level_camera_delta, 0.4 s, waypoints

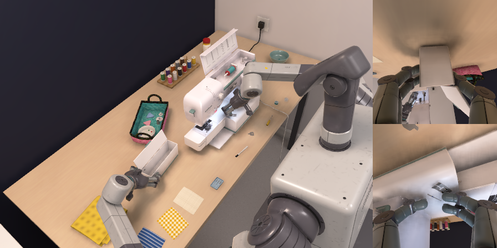R 152 976 1065, -26 88 39, -83 0 -55, 24, tips 0 -21 129, 12 20 130, -12 20 130. L -208 1014 750, 32 63 71, -85 -14 50, 49, tips 0 35 145, 12 -32 146, -12 -30 146. Camera 1072, -4 70 71, 100 6 0

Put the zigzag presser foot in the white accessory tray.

R512502494500500500501t500500500i500502502m500500500 L503480462503504495485t500468489i500527492m500526492
